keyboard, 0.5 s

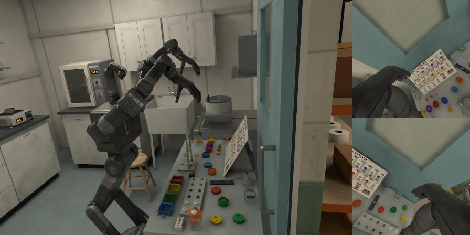R 25 323 1220, 0 100 0, 96 0 -28, 96, tips 15 -12 123, 21 106 124, 4 106 125, -13 107 122, -28 104 102. L 58 258 1618, 0 100 0, -96 0 28, 96, tips 15 12 123, 21 -106 124, 4 -106 125, -13 -107 122, -28 -104 102. Base. Camera 867, -3 32 95, 99 10 0

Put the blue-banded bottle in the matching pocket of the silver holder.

R> d2 w2 L> d2 f1 w3 B 19 117 1.6
